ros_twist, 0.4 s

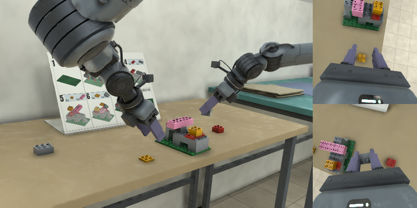R 490 -208 106, 56 29 -78, 46 -89 0, 31. L 436 76 80, 3 -63 -78, -100 -5 0, 47. Base. Camera -228 649 367, 73 -64 -23, -65 -76 6

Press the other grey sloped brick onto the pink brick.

right_twist: {linear: {x: 0.056, y: 0.217, z: 0.034}, angular: {x: 0.01, y: 0.01, z: -0.65}}
right_gripper: {position: 0.000}
left_twist: {linear: {x: 0.003, y: 0.038, z: -0.035}, angular: {x: 0.00, y: 0.00, z: 0.00}}
left_gripper: {position: 0.047}
cmd_vel: {linear: {x: 0.000, y: 0.000}, angular: {z: 0.000}}
